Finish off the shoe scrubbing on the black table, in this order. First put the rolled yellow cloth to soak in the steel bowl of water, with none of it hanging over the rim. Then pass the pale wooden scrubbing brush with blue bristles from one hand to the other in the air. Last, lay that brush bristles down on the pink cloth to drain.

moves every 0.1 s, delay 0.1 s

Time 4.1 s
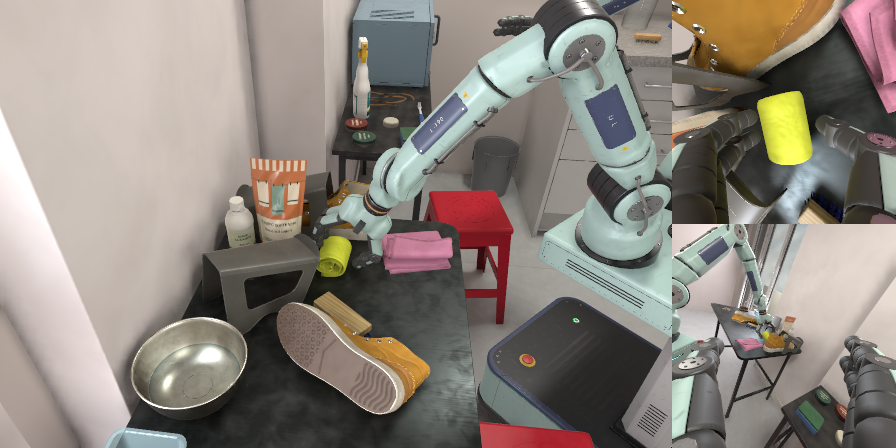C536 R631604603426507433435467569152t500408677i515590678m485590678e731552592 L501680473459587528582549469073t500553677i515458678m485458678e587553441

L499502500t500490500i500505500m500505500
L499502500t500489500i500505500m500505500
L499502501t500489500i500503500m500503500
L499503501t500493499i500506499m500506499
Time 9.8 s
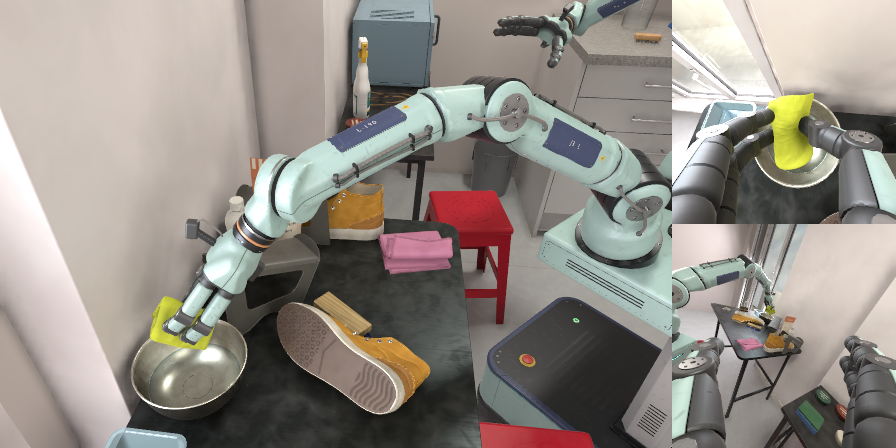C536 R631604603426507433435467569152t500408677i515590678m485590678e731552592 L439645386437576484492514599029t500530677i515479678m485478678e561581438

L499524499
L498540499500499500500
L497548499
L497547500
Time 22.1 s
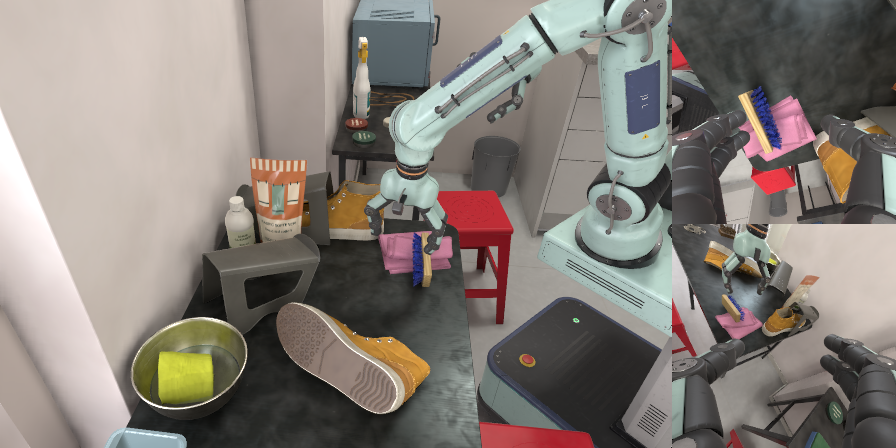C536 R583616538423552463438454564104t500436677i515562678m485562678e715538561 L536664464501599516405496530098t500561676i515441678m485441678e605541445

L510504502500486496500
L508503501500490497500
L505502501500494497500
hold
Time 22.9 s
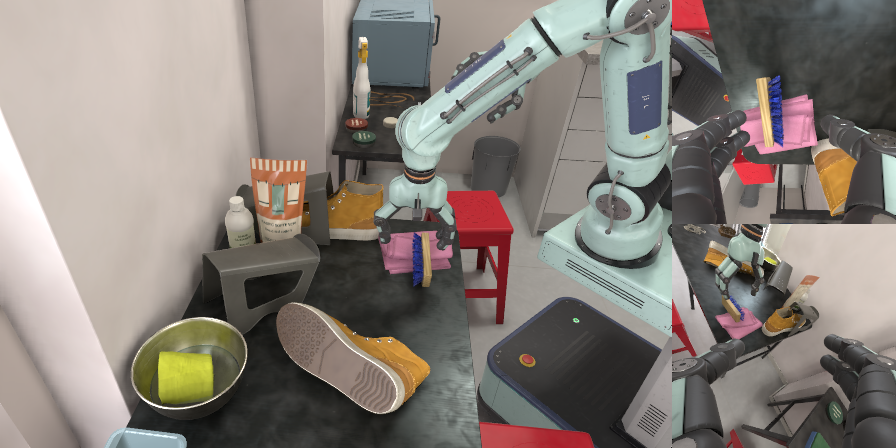C536 R583616538423552463438454564104t500436677i515562678m485562678e715538561 L541666465504598517400503508098t500561676i515441678m485441678e606541444

L501509501
L502516502500500499500
L502522502
L501524502
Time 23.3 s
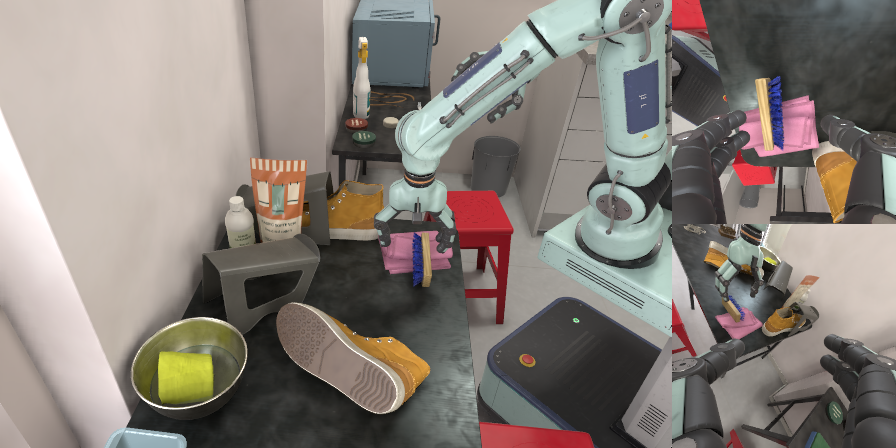C536 R583616538423552463438454564104t500436677i515562678m485562678e715538561 L541669465505598517400504508098t500561676i515441678m485441678e604542446

L501520502500501500500
L500514502
L495508501500500500500
L490503501
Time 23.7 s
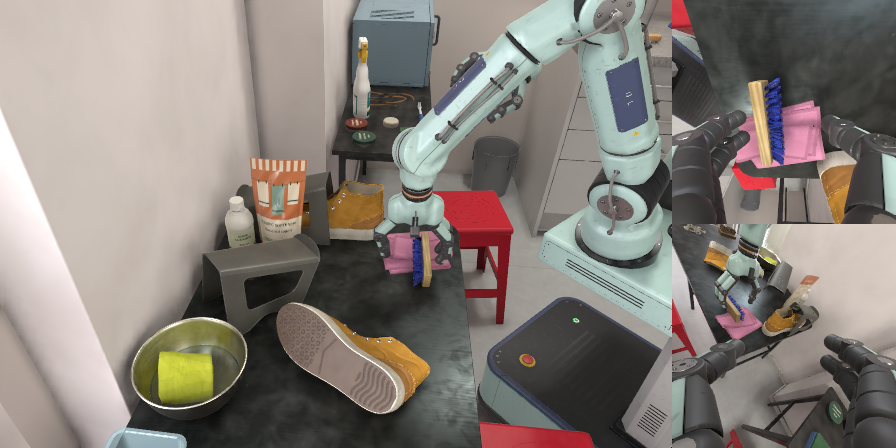C536 R583616538423552463438454564104t500436677i515562678m485562678e715538561 L541678466506598517400505508098t500561676i515441678m485441678e598544452

L488497501
L489494500
L491493500
L490494500
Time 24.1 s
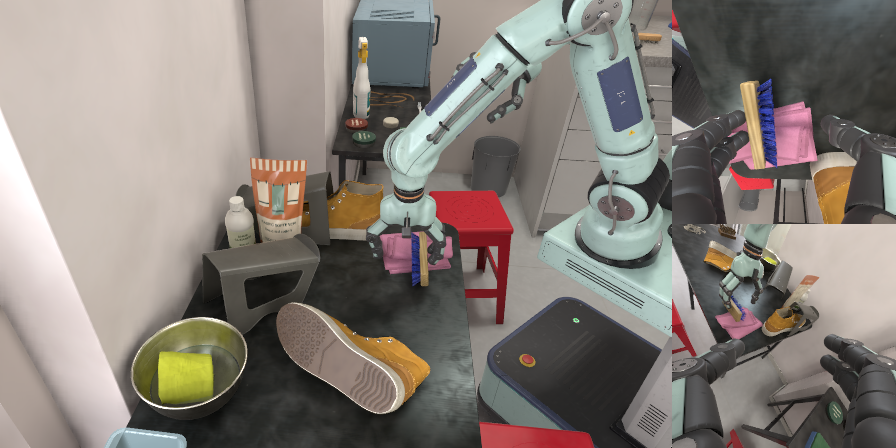C536 R583616538423552463438454564104t500436677i515562678m485562678e715538561 L537677466506598517400505508098t500561676i515441678m485441678e595545454

L490495500
L489496500
L489497500
L489498501
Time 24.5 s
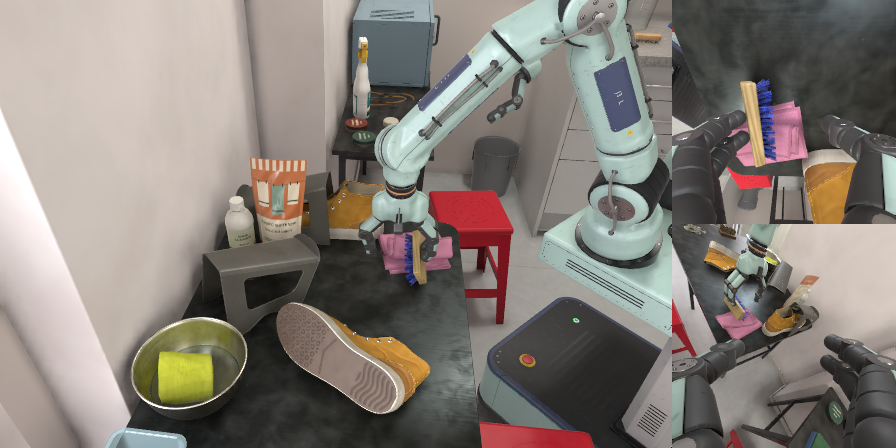C536 R583616538423552463438454564104t500436677i515562678m485562678e715538561 L532675466506598517400505508098t500561676i515441678m485441678e593546456

L489500501
L489500501
L489501501
L489502501
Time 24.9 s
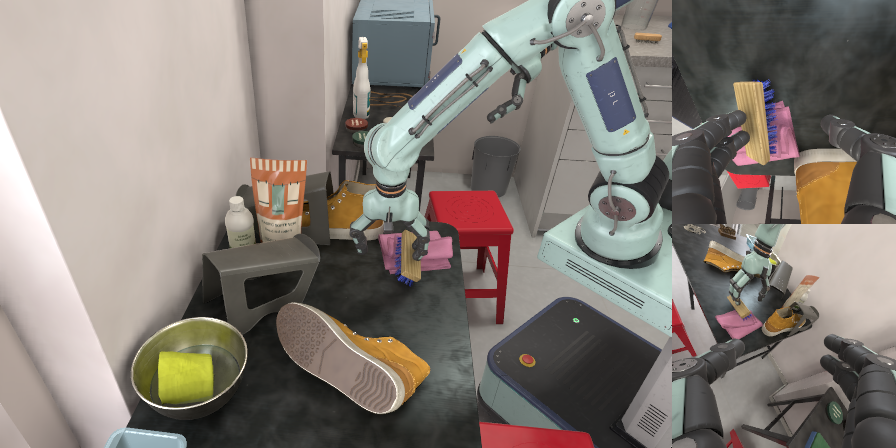C536 R583616538423552463438454564104t500436677i515562678m485562678e715538561 L528675467506598517400505508098t500561676i515441678m485441678e591548457

L490503501
L492502500
L498496496503500500500
L505489491506500500500
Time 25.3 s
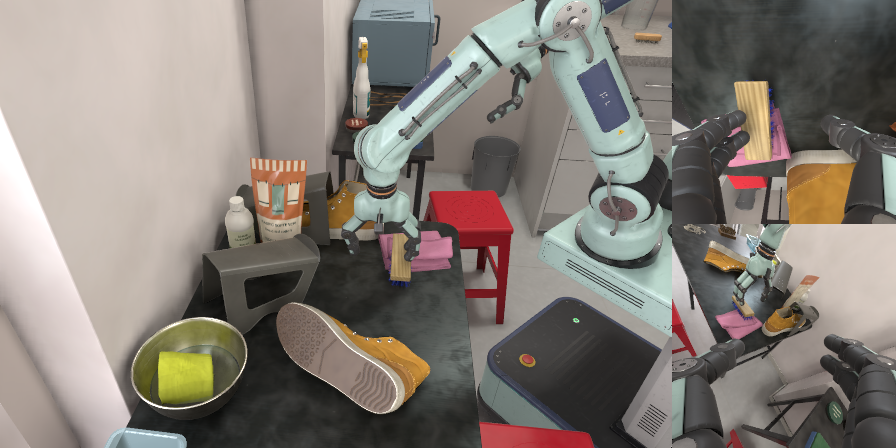C536 R583616538423552463438454564104t500436677i515562678m485562678e715538561 L524676467506598517400505508098t500561676i515441678m485441678e587550460

L512488485510499499500
L516491480514499499500
L518496478516499499500
L518500478515500498500
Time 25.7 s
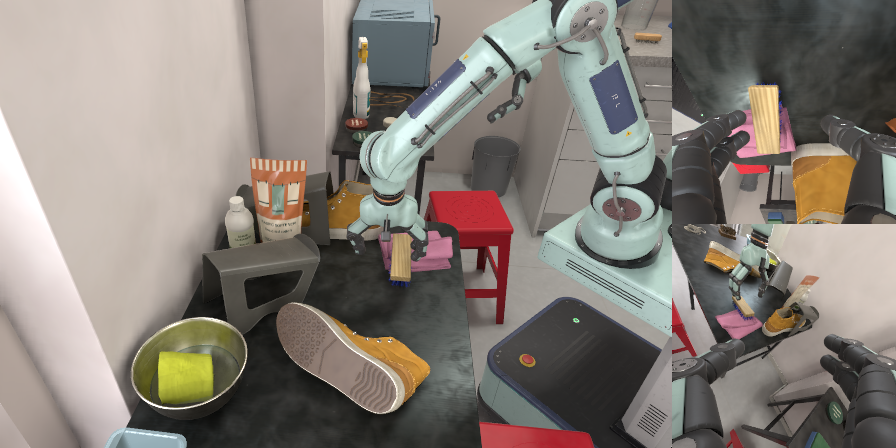C536 R583616538423552463438454564104t500436677i515562678m485562678e715538561 L529671460507594533400504508098t500561676i515441678m485441678e591548450

L515501481513500498500
L512501484511499499500
L509500488508499500500
L507500492506500500500
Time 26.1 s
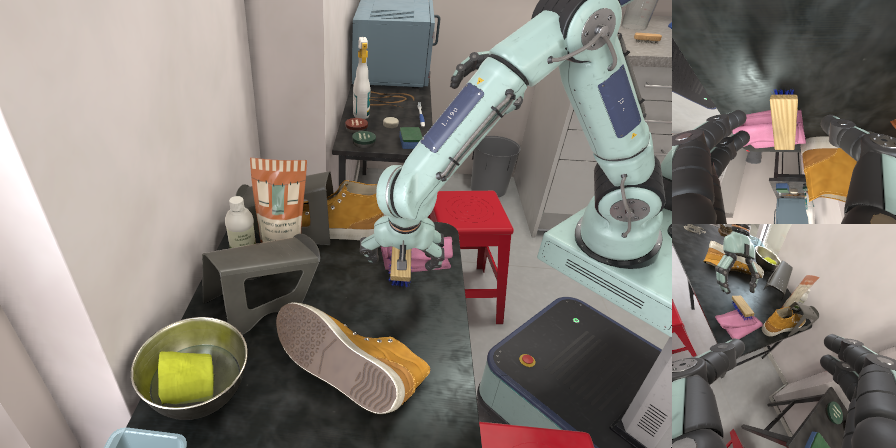C536 R583616538423552463438454564104t500436677i515562678m485562678e715538561 L534671454508587548400505508098t500561676i515441678m485441678e589550446

hold
L501501499
hold
hold
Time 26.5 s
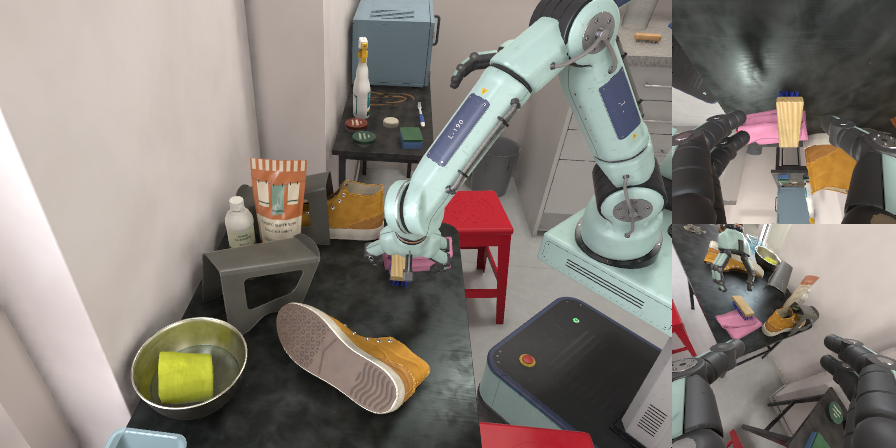C536 R583616538423552463438454564104t500436677i515562678m485562678e715538561 L536672452508585553400504508098t500561676i515441678m485441678e588551445

L499508504500501501500t500495500i500503500m500503500
L498517508501502502500t500491500i500507500m500506500
L498524512501502503500t500489500i500510500m500510500
L499525514501502503500t500491500i500511500m500511500
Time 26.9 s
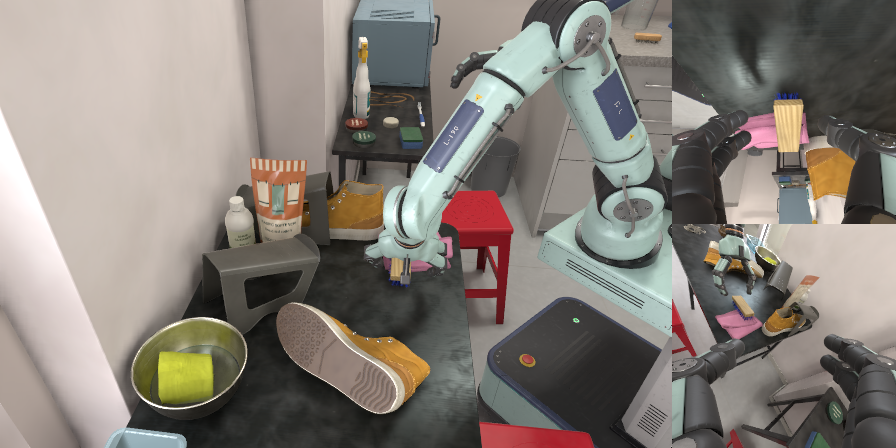C536 R583616538423552463438454564104t500436677i515562678m485562678e715538561 L535678455507584553401502511084t500553676i515447678m485446678e584554446

L500520512t500492500i500511500m500512500
L500514509t500491500i500511500m500512500
L500507504t500489500i500512500m500512500
Lt500489500i500512500m500512500
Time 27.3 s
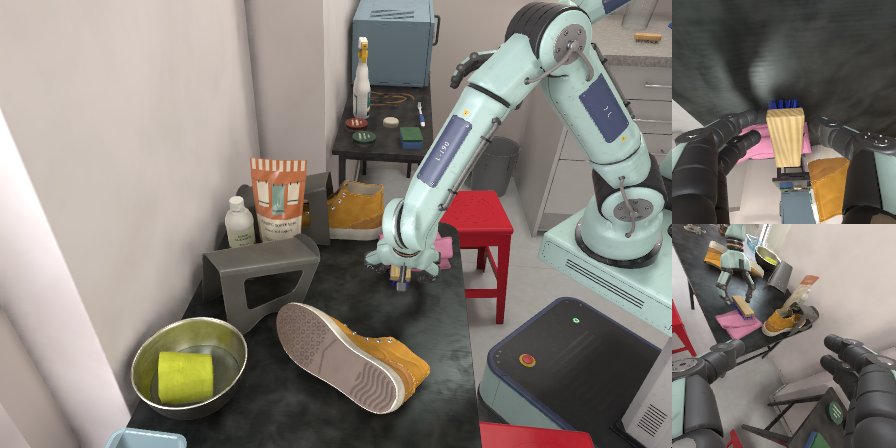C536 R583616538423552463438454564104t500436677i515562678m485562678e715538561 L535684459507584554401500512060t500542676i515460678m485460678e580556448

Lt500489500i500512500m500511500
Lt500489500i500512500m500511500
Lt500489500i500506500m500506500
Lt500499499i500502499m500501499
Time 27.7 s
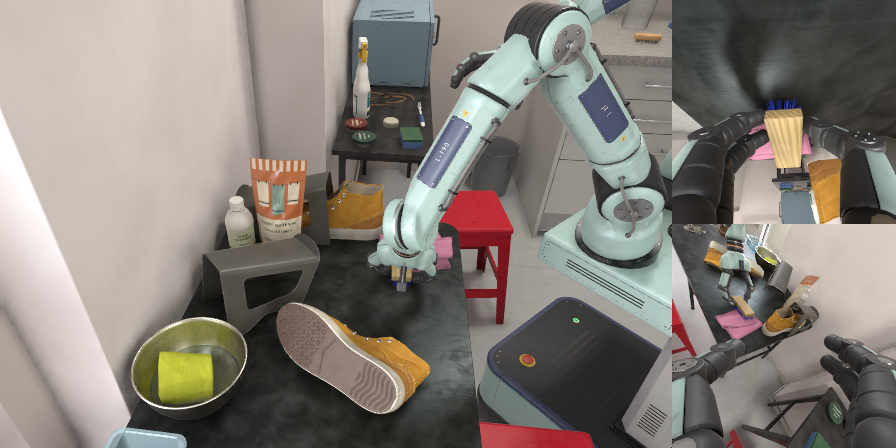C536 R583616538423552463438454564104t500436677i515562678m485562678e715538561 L535684459506584554401500512041t500533677i515470679m485470679e580556448

Lt500484495i500513496m500512496
Lt500469487i500526491m500525491
Lt500458479i500535486m500533487
Li500534486
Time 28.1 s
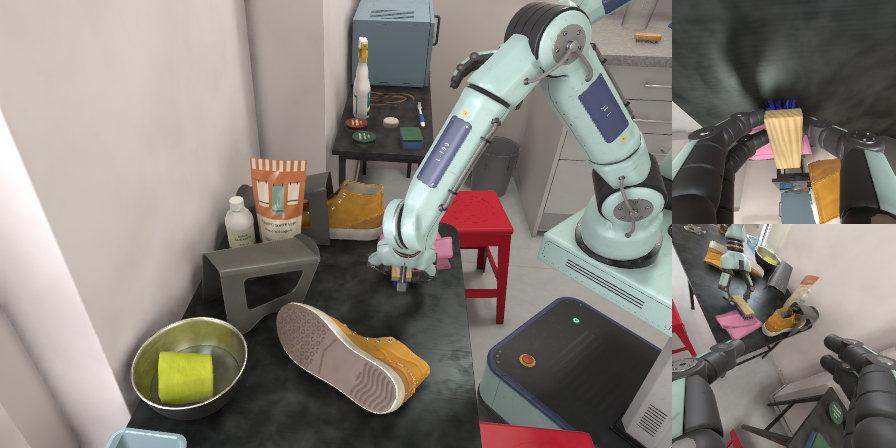C536 R583616538423552463438454564104t500436677i515562678m485562678e715538561 L535684459506584554401500512038t500531676i515471678m485471678e580556448

Lt500459480i500535486m500533487
hold
R499500499 L501498500
R495501494501499499500 L501490500499501502500
R489502488503497497500 L500480501499503505500
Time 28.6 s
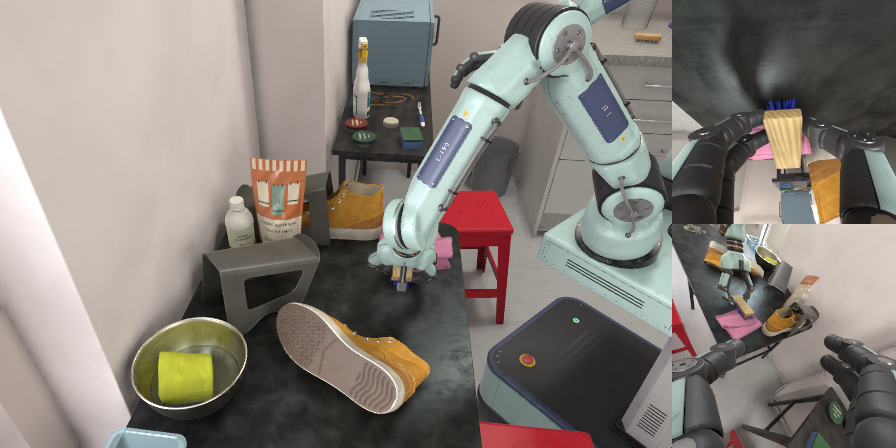C536 R583616538423552463438454564104t500436677i515562678m485562678e715538561 L535684459506584554401500512037t500530676i515470678m485471678e580556448

R482503482505496495500 L500469504499505507500
R477504478505495494500 L501461508498506508500
R474505474506495493500 L502458515497506509500
R472505473507495493500 L502457523498507510500
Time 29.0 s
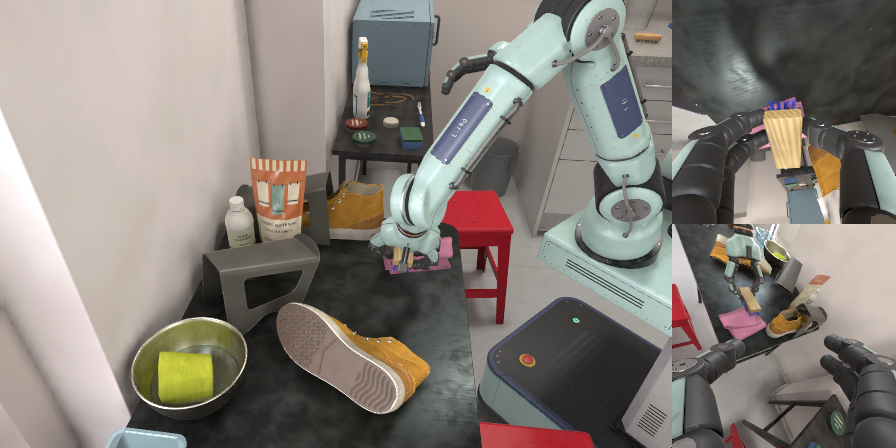C536 R575618530430560461430455556104t500436677i515562678m485562678e702539552 L535670461500586551402489519037t500530676i515470678m485471678e597545444

R471505472507494493500 L502459527498507510500
R471506472507494493500 L501460528498506510500
R473505473506494494500 L501460529498506510500
R475504475506495494500 L501461528498507510500
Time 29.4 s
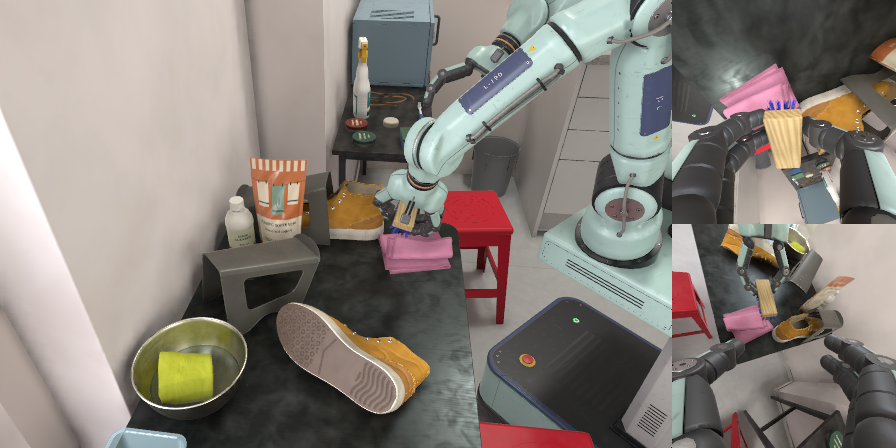C536 R564620520440570462422458547104t500436677i515562678m485562678e690542542 L536655471493587548406477527037t500530676i515470678m485471678e612540439

R478504479505496495500 L502466524498506509500
R482504482504496496500e476515478 L502472520499505507500
R487503486503497497500e482512483 L501479515499503505500
R490502490502498498500 L500486510499502503500
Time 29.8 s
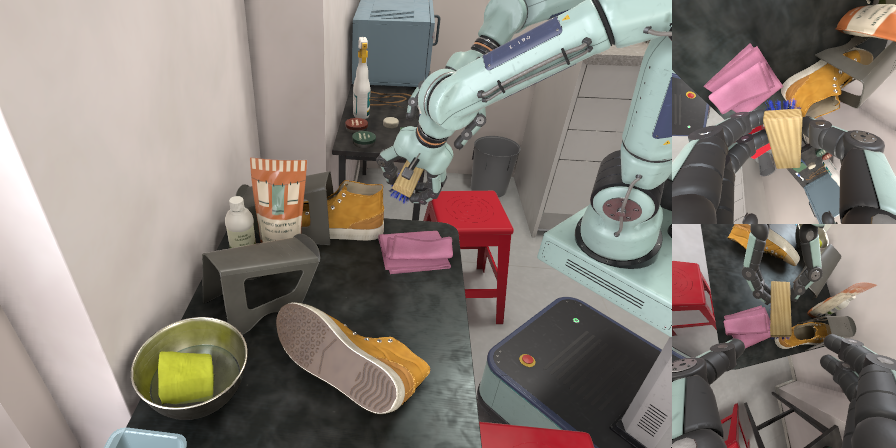C536 R554623510449578464415462537104t500436677i515562678m485562678e676550530 L536639482485587546413466536037t500530676i515470678m485471678e625538432

L500493505
L501498502501501500500
R500499500
hold
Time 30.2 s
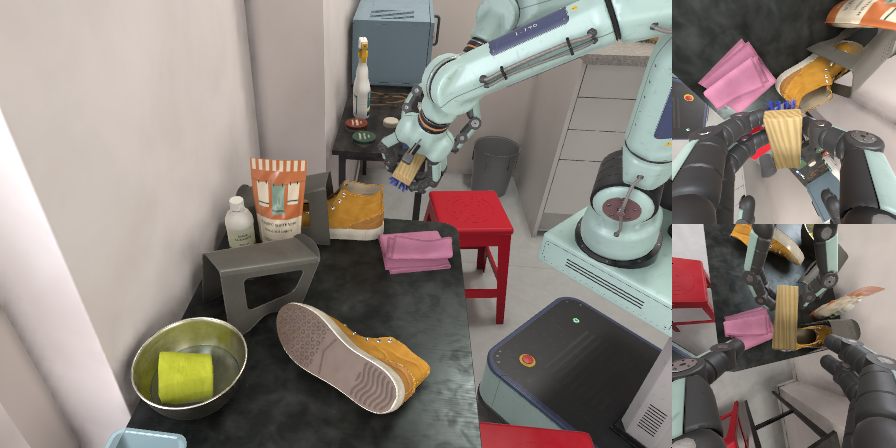C536 R553623508451579464414463535104t500436677i515562678m485562678e674551529 L536637484484587546415464538037t500530676i515470678m485471678e626538432

hold
hold
R494508497t500504500i500497500m500497500 L500499500
R488517494499499500500t500507500i500494500m500494500
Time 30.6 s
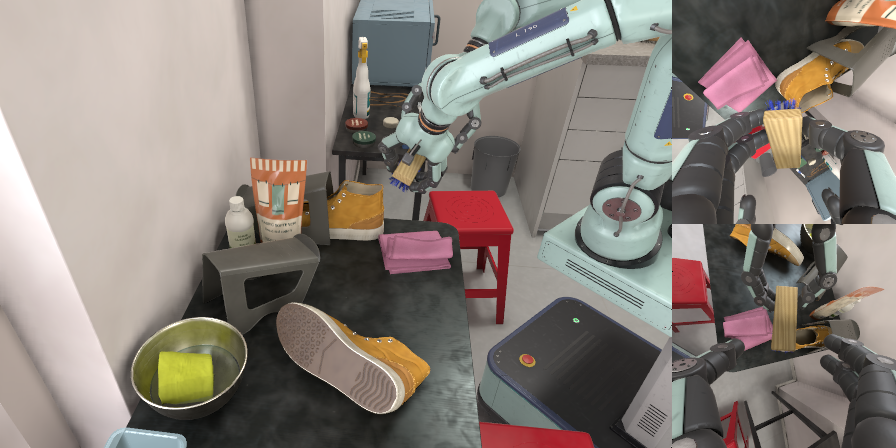C536 R552624507450579464414462536103t500436677i515562678m485562678e673552529 L536636484484587546415464538037t500530676i515470678m485471678e626538432

R483525491498499500500t500510500i500491500m500491500
R482526490t500510500i500489500m500489500
R486521490499500501500i500489500m500489500
R491515493t500505500i500488500m500488500
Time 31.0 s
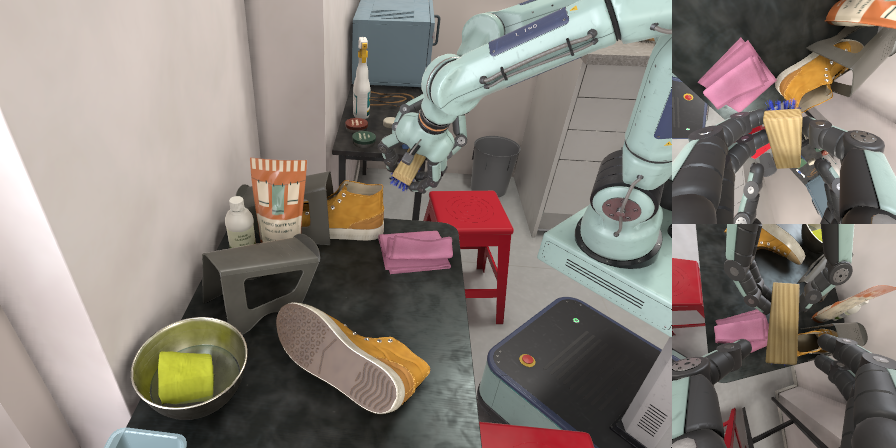C536 R545633504451579462414464535083t500447677i515552678m485552678e667557529 L536636484484587546415464538037t500530676i515470678m485471678e626538432

R495507497t500505500i500488500m500488500
Rt500507500i500488500m500488500
Rt500509500i500489500m500489500 L500500500
Rt500511500i500489500m500489500
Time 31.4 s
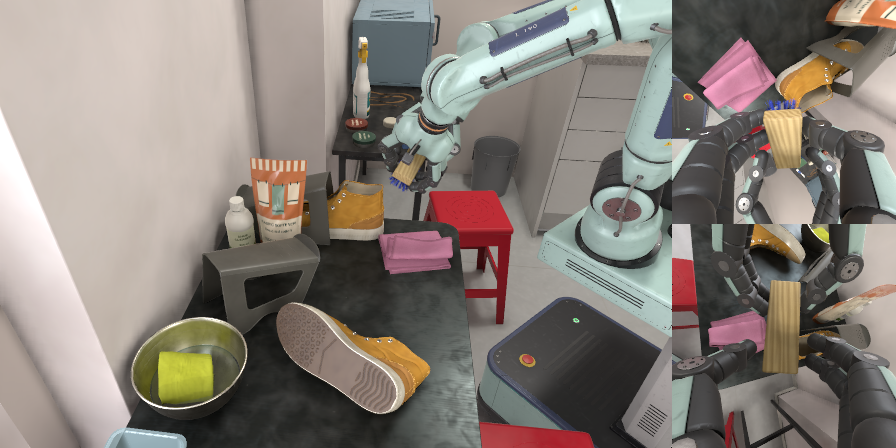C536 R543636502451578462414463536062t500454677i515538678m485538678e664560528 L536637484484587546415464538037t500530676i515470678m485471678e626538432

Rt500511500i500488500m500488500
Rt500511500i500489500m500489500
Rt500511500i500494500m500494500
Rt500507498i500494498m500494498
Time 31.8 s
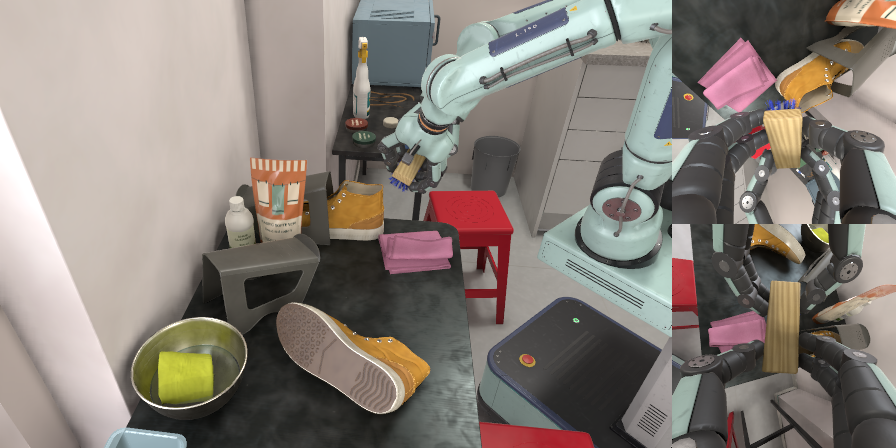C536 R543636502450578462414463536041t500464677i515527679m485528679e664560528 L536637484484587546415464538037t500530676i515470678m485471678e626538432

Rt500523492i500482493m500481493
Rt500537483i500470487m500469487
Rt500542480i500467485m500466485
Rt500542480i500466485m500465485
Lt500469487i500527490m500526491
Lt500489497i500510498m500509498
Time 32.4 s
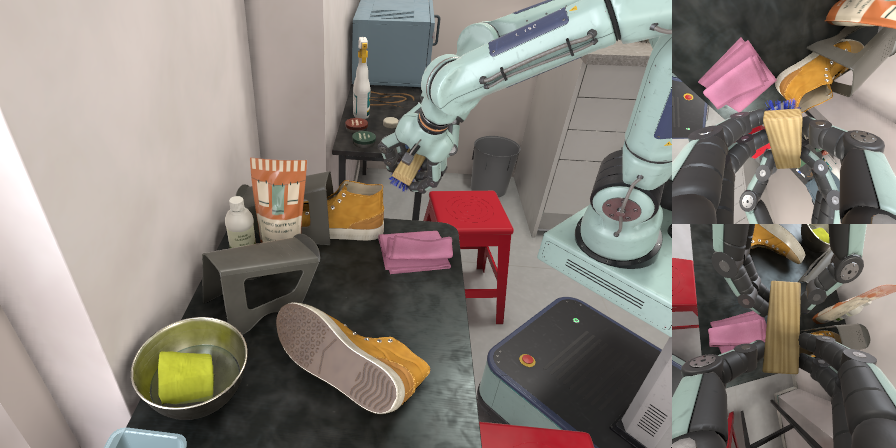C536 R543636502450578462414463536037t500467676i515526678m485527678e664560528 L536637484484587546415464538037t500530676i515470678m485471678e626538432

L500500500500500501500t500501500i500500501m500500501
Li500499500m500499500
R501500500
Lt500500499i500499499m500499499
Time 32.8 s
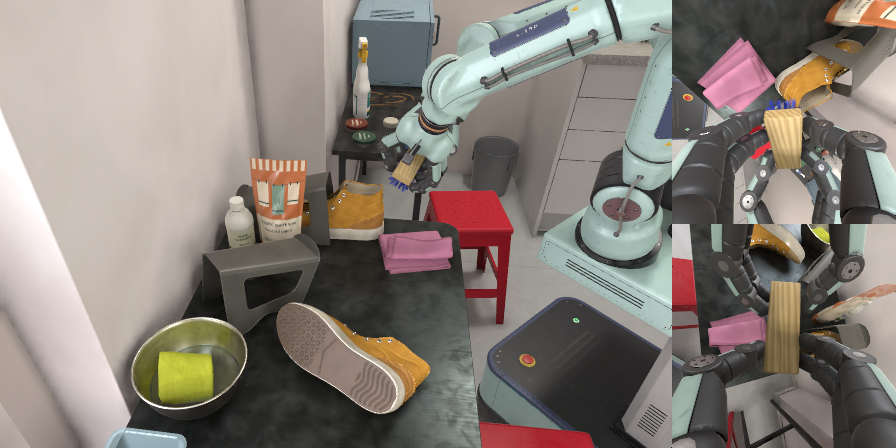C536 R543636502450578462414463536037t500467676i515526678m485527678e664559528 L536637484483587546415464538042t500533676i515468679m485469678e626538432

Lt500502500i500498500m500498500
Lt500507500i500493500m500493500
Lt500511500i500489499m500488499
Lt500510501m500489500
Li500494500
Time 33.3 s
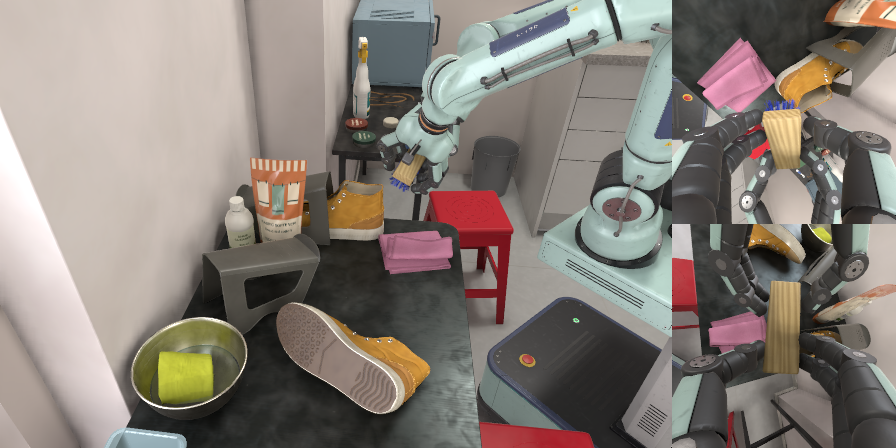C536 R544636502451578462414463536037t500467676i515526678m485527678e664559528 L536637484483587546415464538059t500541676i515460678m485460678e626538432

Li500498500m500498500
R500501500 L501499499
R502506497499504499500 L502492496
R505512494498508497500 L503484492
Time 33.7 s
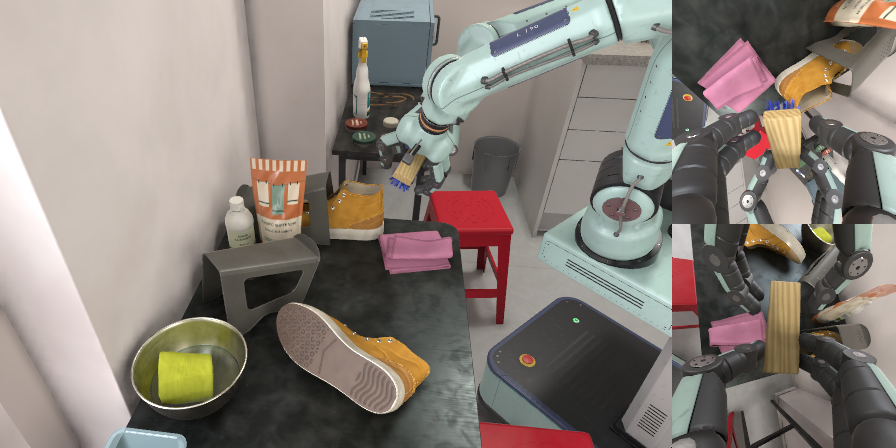C536 R544637502450578463415464538037t500467676i515526678m485527678e664559528 L536636483483587546415464538066t500545677i515457678m485457678e627538432

R508519490496512495500 L506474485
R509525489495515494500 L509469479
R510529488495516494500 L512470474
R510529487495516494500 L515475470
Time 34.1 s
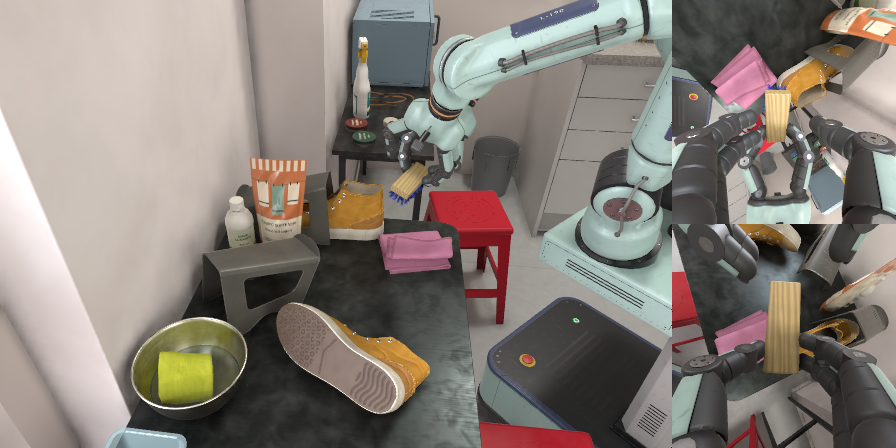C536 R547646498450580467420472554037t500467676i515526678m485527678e665559523 L539625476483587546415463538066t500545677i515457678m485457678e633538429

R510530488495517493500 L515482471
R510530487495517493500 L514488475
R509529487495517494500 L510493481
R509529487495517494500e499509471 L507496487
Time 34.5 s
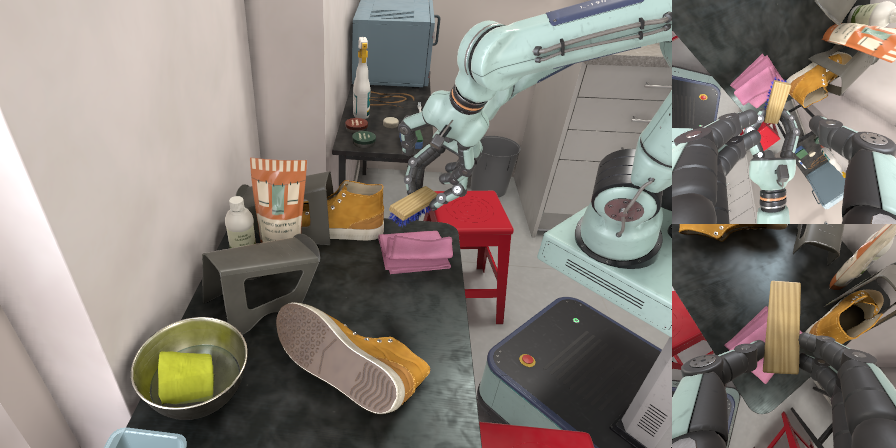C536 R551660492450583474436486576037t500467676i515526678m485527678e665562511 L546618464483587546415463538066t500545677i515456678m485457678e644539424

R509530488495517493500e499511471 L504498494
R509530488495516494500e497513474
R507531492496513495500e495514481 L500500500
R504529495497509497500e493513488
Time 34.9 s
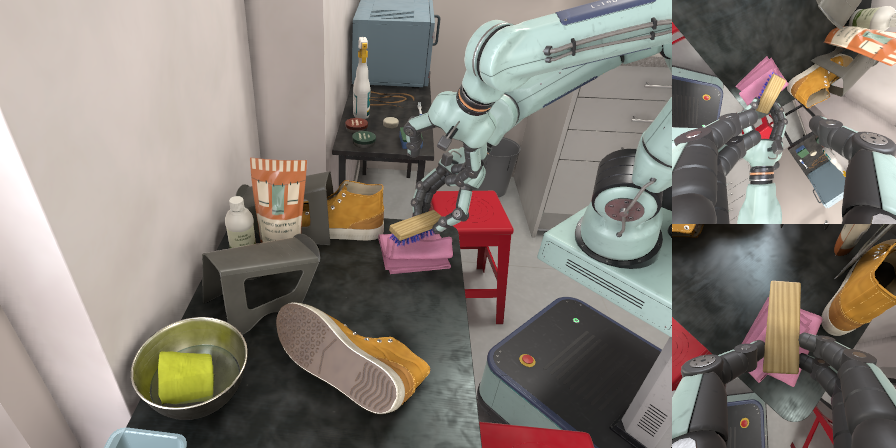C536 R555673488452585479454496589037t500467676i515526678m485527678e664567500 L547617462483587546415463538066t500545677i515456678m485457678e645539424

R502523498498506498500
R501516499499503499500
R500509500
hold
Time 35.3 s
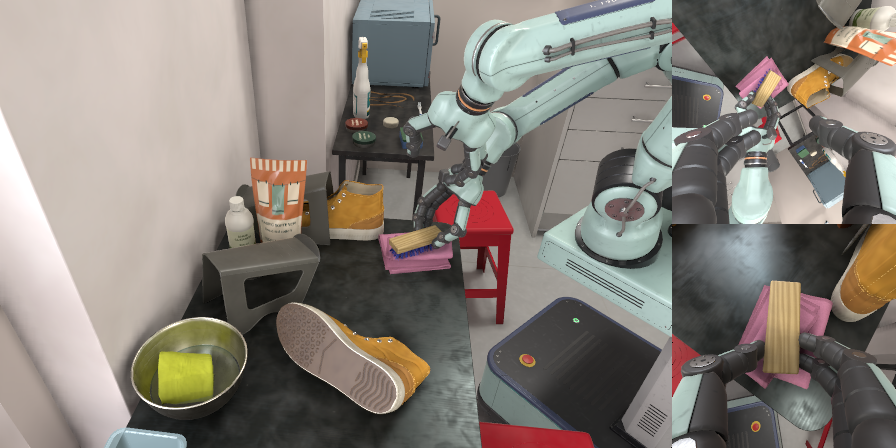C536 R555680487453586480460499591037t500467676i515526678m485527678e661570498 L547617462483587546415464538066t500545677i515456678m485457678e645539424

hold
Rt500532488i500473490m500473490
Rt500511497i500490497m500490497
Rt500499500i500500501m500500501
Ri500501500m500501500
hold
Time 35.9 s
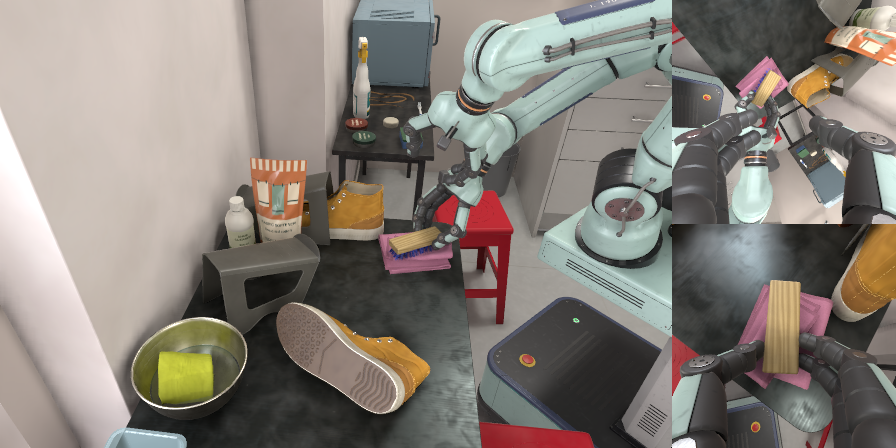C536 R555680487453586480459499591041t500465676i515528679m485528679e661570499 L547617462483587546415464538066t500545677i515456678m485457678e645539424

Rt500500499i500501499m500501499
Rt500498500i500502500m500502500
Rt500494500i500508500m500508500
Rt500489500i500513499m500512499
